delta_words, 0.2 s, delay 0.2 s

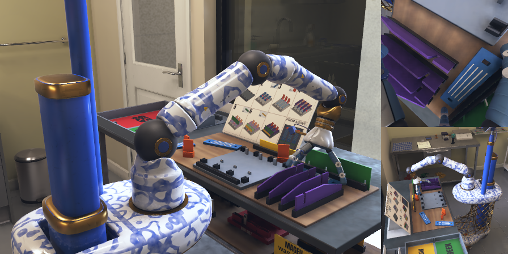R 361 513 1172, -33 91 -23, 75 41 53, 142, tips 0 -106 129, 93 53 131, -93 53 131. Base. Camera 553, -1 29 96, 100 2 0

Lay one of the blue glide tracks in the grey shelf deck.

R down 8 tipaway 0i500500500m500500500 B500500500
